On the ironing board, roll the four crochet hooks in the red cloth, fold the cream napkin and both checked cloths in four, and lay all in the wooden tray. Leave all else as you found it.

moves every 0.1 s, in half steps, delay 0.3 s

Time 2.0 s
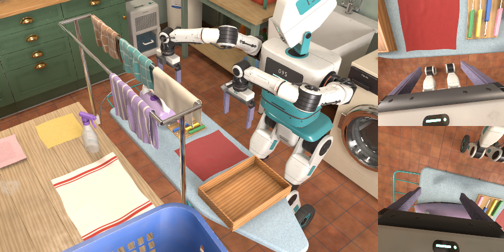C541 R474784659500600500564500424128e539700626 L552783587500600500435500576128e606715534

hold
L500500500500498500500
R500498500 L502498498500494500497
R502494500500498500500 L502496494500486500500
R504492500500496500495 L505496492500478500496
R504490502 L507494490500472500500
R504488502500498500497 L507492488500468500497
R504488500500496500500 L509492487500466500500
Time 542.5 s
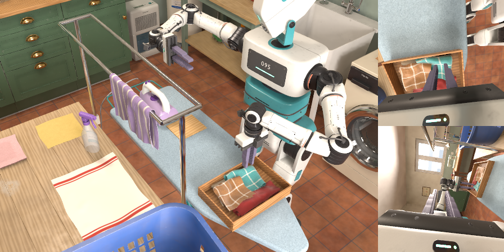C541 R501711587558501418500600501027e500712707 L557786520499600502582500557020e624733487

L500534500
L500524500
L500516500
L500508500
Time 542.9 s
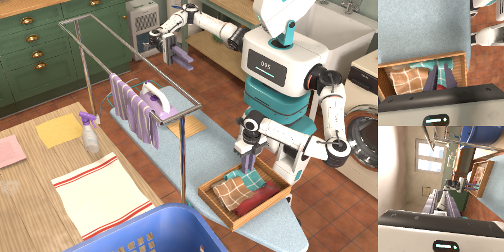C541 R501711587558501418500600501027e500712707 L557797521501600501582499558020e624737487

hold
hold
L500494500
L500488500
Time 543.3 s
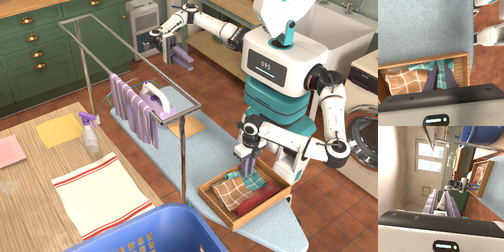C541 R501711587558501418500600501027e500712707 L557801521500600500582499558020e624738488

L500478500
L500470500
L500462498500498500500
L498456498500498502504
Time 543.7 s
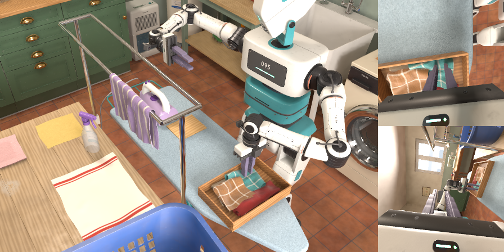C541 R501711587558501418500600501027e500712707 L557799521500600500582500558020e624738488

L500456496
L498456496502500502509
L499456492504500502500
L497456488504500502509
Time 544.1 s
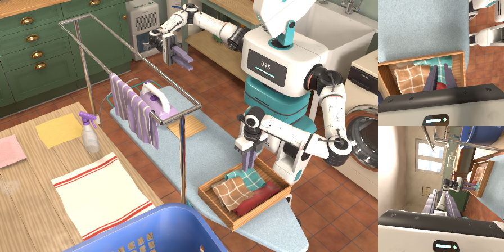C541 R501711587558501418500600501027e500712707 L557791520499600500581500558020e624735487

L497458486504500500500
L497458486504500500506
L495458488504500502500
L495458486504500504507
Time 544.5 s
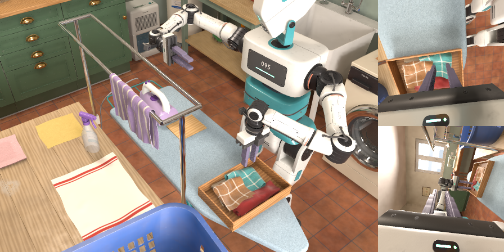C541 R501711587558501418500600501027e500712707 L557781518497600503581500558033e625731486

L495460486506500504500e510474497
L491460483508500505507e516462495
L489460481508500505500
L489462481506500504505
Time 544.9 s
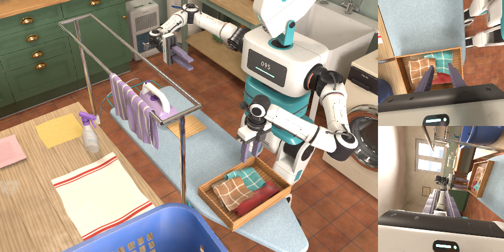C541 R501711587558501418500600501027e500712707 L556771515495600506581500558046e625727486

L491466483506500504500
L493472485506500504500
L495480490
L496488494502500502500
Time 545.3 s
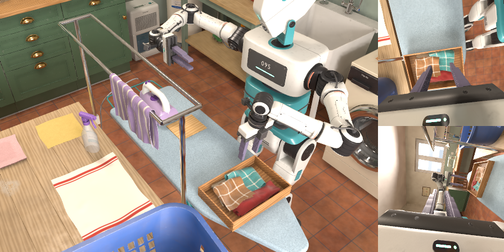C541 R501711587558501418500600501027e500712707 L553763511492599512581500558058e627721485

L496494498
L498498498500500500503
hold
hold
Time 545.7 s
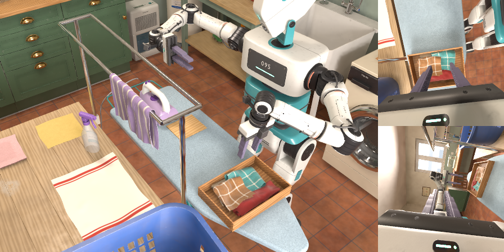C541 R501711587558501418500600501027e500712707 L552759509490598514581500558058e628720485

hold
hold
hold
hold
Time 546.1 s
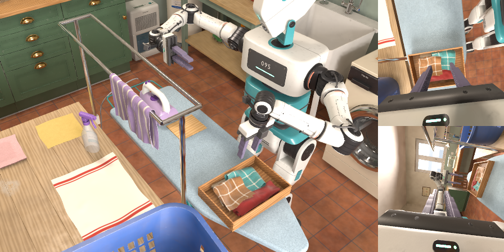C541 R501711587558501418500600501027e500712707 L552758509490598514581500558060e627719485

R500500504498500500504 L504494500
R501500508498500500517 L510486503502500502506
R503500516 L516474505504500504500
R504500522500500500535 L522462506506500504506e528470500
R504500528 L528452506506500502500e530464500
R504500532500498500528 L531448508508500505505
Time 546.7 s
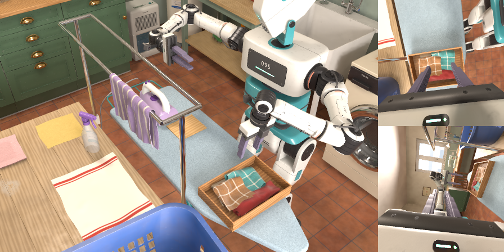C541 R501711587558500418500600500027e500713707 L553758509490598514581500558067e629719485

R504500528 L530452508508500505500
R504500524502500500504 L526460506506500502500e524484502
R503500516 L516470505504500502500e520486501
R501500510 L510482503
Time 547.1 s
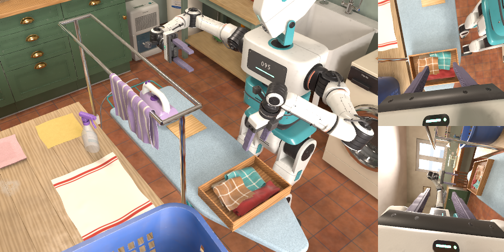C541 R501711594558500418500600500076e504720711 L559747511486597519581501558078e635714485

R500500504 L504492500502500500500
L500498500502500500503
hold
hold
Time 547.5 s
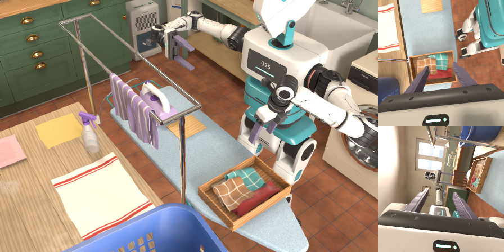C541 R502711597558501418500600500080e506725713 L563740512484596522581501558078e639711485

hold
R500500500
hold
hold
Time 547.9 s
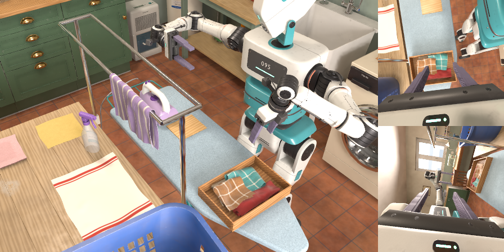C541 R502711598558501418500600500080e506725713 L563740512483596523581500558080e639711485

hold
hold
hold
hold
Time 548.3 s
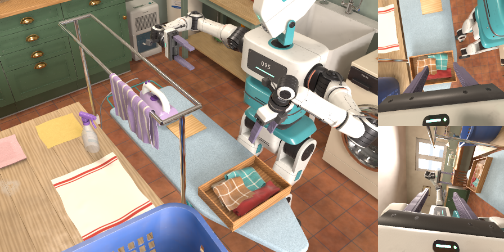C541 R502711598558501418500600501080e506725713 L563740512483596523581500558081e639711485

hold
hold
hold
hold
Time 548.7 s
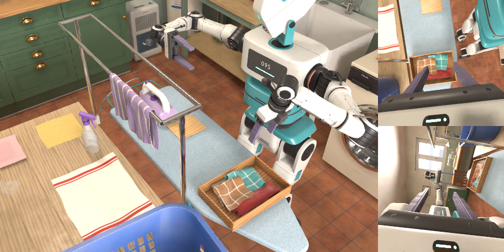C541 R502711598558500418500600500080e506725713 L563740512484596523581500558081e639711485

done
